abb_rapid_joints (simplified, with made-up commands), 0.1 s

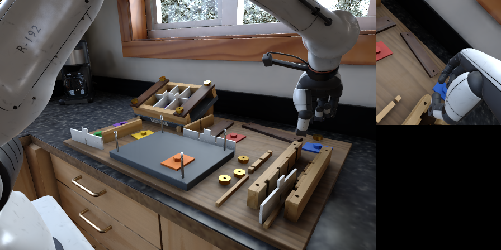R joints 20 32 82 23 50 -75, 747 -140 75, -2 2 -100, 94 34 -2, 14, tips 24 42 155, 24 92 156, 9 62 105, -14 57 94, -30 56 84. Torso joints 520. Base. Camera 76 -392 334, 65 68 -33, 72 -70 -3
MoveAbsJ [20.2,32.2,82.4,22.5,49.9,-74.6], v10, fine, tool0;
g_MoveTo 13.5;
Set_thumb [24.4,41.9,154.6];
Set_index [24.4,91.6,156.2];
Set_middle [8.9,61.8,105.1];
Set_ring [-13.8,57.3,93.7];
Set_little [-30.5,55.8,84.2];
Set_torso [519.8];
Set_base [0.0,0.0,0.0];

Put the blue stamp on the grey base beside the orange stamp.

MoveAbsJ [19.3,36.7,77.1,18.9,42.9,-59.9], v300, fine, tool0;
g_MoveTo 13.6;
Set_thumb [24.5,41.7,154.6];
Set_index [24.3,91.6,156.1];
Set_middle [8.8,61.8,105.2];
Set_ring [-13.8,57.3,93.9];
Set_little [-30.2,55.8,84.3];
Set_base [-0.1,-0.2,0.0];
